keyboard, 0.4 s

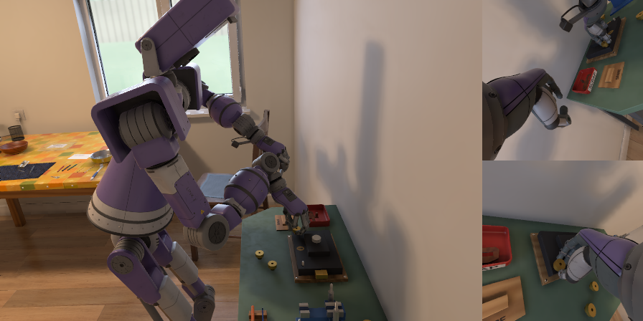R 133 629 933, 0 100 0, 71 0 -71, 14, tips 8 33 122, 24 64 125, 6 61 124, -10 42 57. L 117 548 1209, 34 94 6, -71 22 67, 10, tips 18 -29 107, 18 -64 108, 6 -44 74, -10 -41 66. Base. Camera 686, -2 38 92, 100 6 0

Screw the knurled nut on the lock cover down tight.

R> a1 e1 z4 thumb -10 -12 3 index 2 9 2 middle 0 3 1
